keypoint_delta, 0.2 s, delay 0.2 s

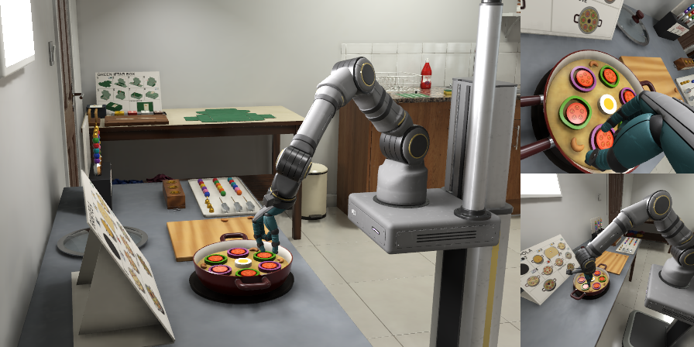R 20 510 1343, 14 98 -15, -65 21 73, 17, tips 12 19 105, 12 61 107, 5 37 68. Base. Camera 1424, 0 24 97, 100 0 0

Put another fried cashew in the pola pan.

R500500500541487453459513547t501471498i505528498m498548538 B500500500
